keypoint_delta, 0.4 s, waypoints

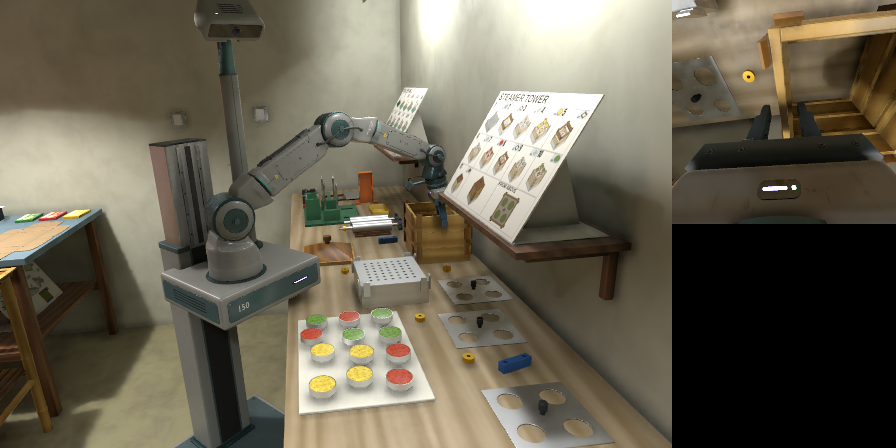R 328 466 1484, 17 98 1, -3 -1 100, 37. Base. Camera 615, -2 29 96, 100 6 0

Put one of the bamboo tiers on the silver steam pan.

R500497500498499538500499463 B500500500
